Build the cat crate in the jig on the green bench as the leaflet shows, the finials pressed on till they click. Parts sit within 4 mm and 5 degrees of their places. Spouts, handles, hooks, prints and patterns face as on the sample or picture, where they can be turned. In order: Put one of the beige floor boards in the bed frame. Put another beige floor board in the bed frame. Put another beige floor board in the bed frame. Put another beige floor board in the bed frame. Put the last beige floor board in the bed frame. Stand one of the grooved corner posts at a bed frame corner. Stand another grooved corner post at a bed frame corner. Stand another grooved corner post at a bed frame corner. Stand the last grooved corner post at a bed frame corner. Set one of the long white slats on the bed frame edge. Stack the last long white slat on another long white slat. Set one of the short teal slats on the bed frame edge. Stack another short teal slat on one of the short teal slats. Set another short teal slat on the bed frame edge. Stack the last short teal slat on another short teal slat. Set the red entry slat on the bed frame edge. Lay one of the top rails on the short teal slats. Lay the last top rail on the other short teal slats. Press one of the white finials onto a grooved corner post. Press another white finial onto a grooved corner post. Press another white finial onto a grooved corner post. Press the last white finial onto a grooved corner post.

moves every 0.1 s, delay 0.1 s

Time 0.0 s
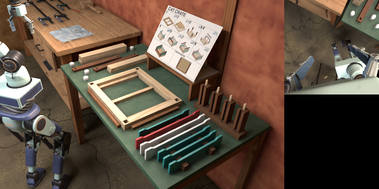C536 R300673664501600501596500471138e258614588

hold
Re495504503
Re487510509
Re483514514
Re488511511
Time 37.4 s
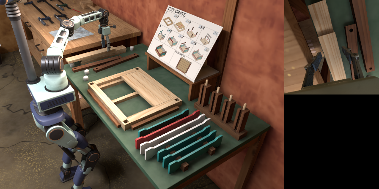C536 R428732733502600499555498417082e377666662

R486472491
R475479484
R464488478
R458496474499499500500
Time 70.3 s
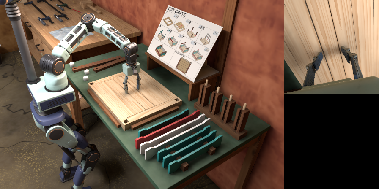C536 R487736587502600500417501445076e420648640

hold
R500497500
R500490500
R500482500
R500476500e495493499
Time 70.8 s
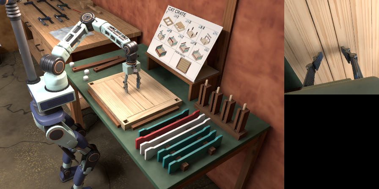C536 R487733587502600500417501445076e419647640

R500476500
R500482500
R501489500
hold
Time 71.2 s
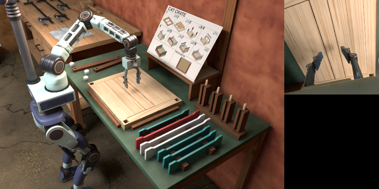C536 R487724587502600500417502445076e417644639

R500499500
hold
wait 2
B500498500
B500495500
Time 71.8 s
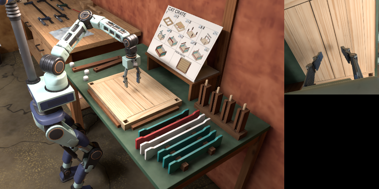C536 R487724587502600500417501445076e417643639

B501493500
B501490500
B501488500
B501485500
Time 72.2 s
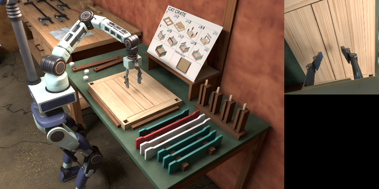C536 R489724584502600500417501445076e419643637

B501483501
B501481501
B501479500
B501477500
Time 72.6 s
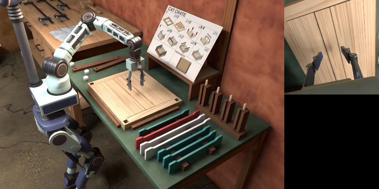C536 R494724578502600500417501445076e423643631

B502474500
B502472501
B502471501
B502470500
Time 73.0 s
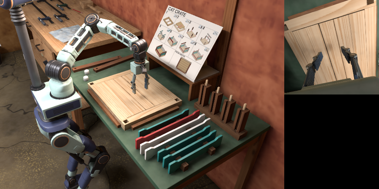C536 R501724569502600500417501444076e430643622

B502468500
B502466501
B502465501
B502463501
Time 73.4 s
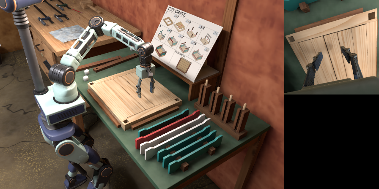C536 R509724558502600500417501444076e438643611

B502463500
B503462500
B503461501
B502460501
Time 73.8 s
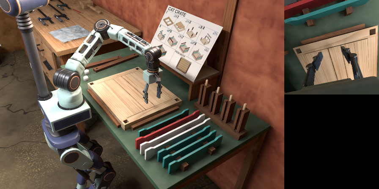C536 R519724545502600500417501444076e447643598

B502460501
B503460500
B503461501
B502460501
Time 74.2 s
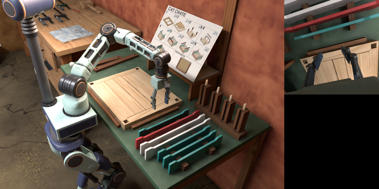C536 R529724531502600500417501444076e458643584

B502460501
B502461500
B503462500
B503462501
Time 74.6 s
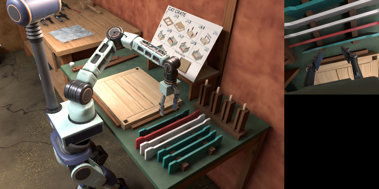C536 R540724517502600500417501444076e468643570

B502463501
B502464501
B502466500
B502467500
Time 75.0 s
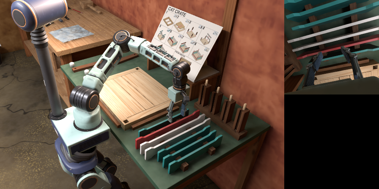C536 R549724504502600500417501444076e478643557

B502468500
B502469501
B502472501
B502473501
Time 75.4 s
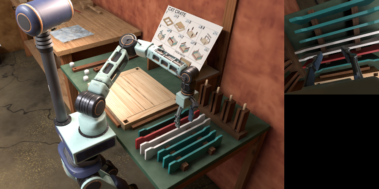C536 R558724494502600500417501444076e486643546

B502475500
B501477500
B501480500
B501482501
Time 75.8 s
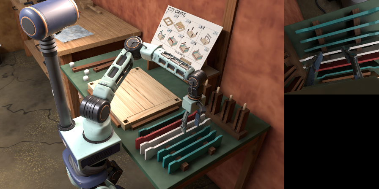C536 R564724485502600500418501443076e493643537

B501484500
B501486500
B501488500
B501491500
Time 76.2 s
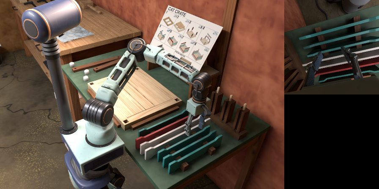C536 R568724480502600500418501443076e497643532

B500494500
B500497500
hold
hold
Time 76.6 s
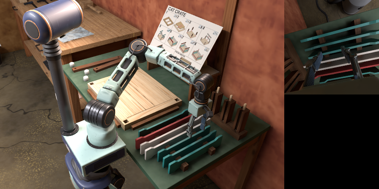C536 R569724478502600500418501443076e499643529

hold
hold
R500494500500500500460
R502485501500499500460
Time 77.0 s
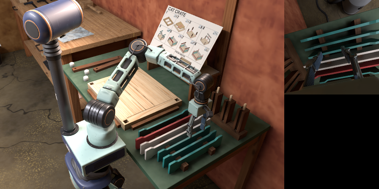C536 R569724478502600500418501443075e499643529

R508472506499496499460
R516462512497493498463
R527455522496489497500
R537453529495485496500e502497496
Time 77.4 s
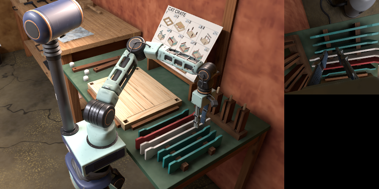C536 R574710482504600497422501437028e497639528

R543453533494482495500
R544455535494481494500
R545460536495480492500
R545470535496480492500
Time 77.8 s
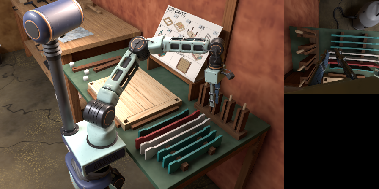C536 R592690497513599490442499419025e499638525

R545482535496480492500
R545493535497481492500
R541503533498483492500
R535509527499485492500
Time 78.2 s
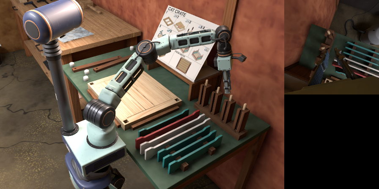C536 R611683512526596489467498406025e508640520

R524516519500489494500
R514520511500494496500
R506516505
R502510502
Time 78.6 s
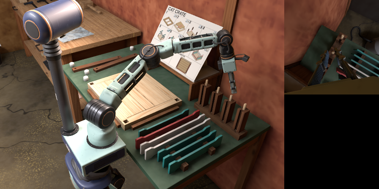C536 R619690520534594492480499402025e512645520

R500504500
hold
hold
hold
hold
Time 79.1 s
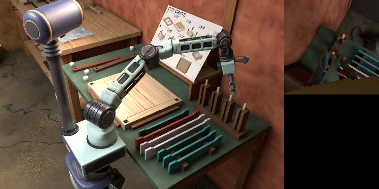C536 R620691520535594492480499402025e511646522

R499506499
R497512498
R497518499
R498520500
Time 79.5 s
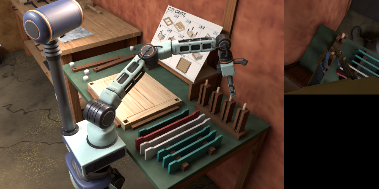C536 R619694519535593492480499402025e510646523

R499518500
R499514500
R500509500
R500506500
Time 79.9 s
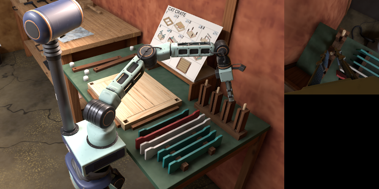C536 R618702519535594492480499402025e508648525

R500503500
hold
hold
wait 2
R500500500499500501475
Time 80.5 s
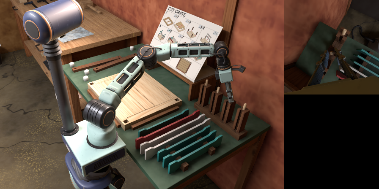C536 R619703520535594492480499402025e508649526

hold
R500500500500500500500
hold
hold
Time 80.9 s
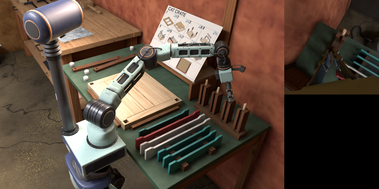C536 R619703519534594492480498402012e509649526

hold
R500496500
R500489500
R499478500
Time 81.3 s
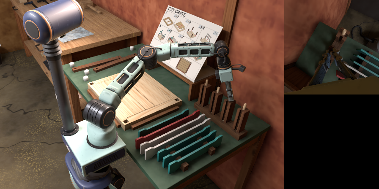C536 R619701520534594492480498402012e509649526

R498465500
R488460499
R472464498
R456474501e458480518
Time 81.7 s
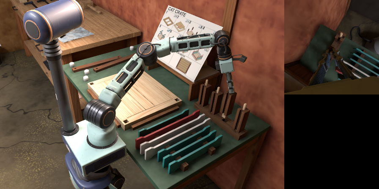C536 R615687519534594492480499402012e508644523

R445486504e446484524
R442496509499500501500e443488523
R443500514
R447501520
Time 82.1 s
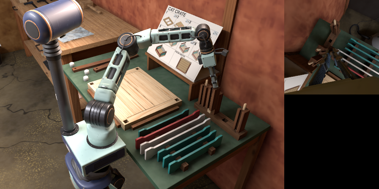C536 R592681521535593493480500402012e486636531

R451501526
R457501532e459506512
R461501537499500501500e465510512
R465501544
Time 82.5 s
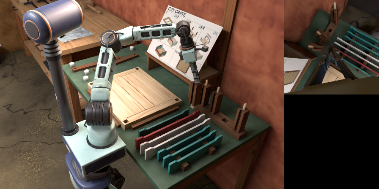C536 R571682533535593493480500402012e464635537

R469500549
R475503551
R481507551500500501500
R487513542e496516509
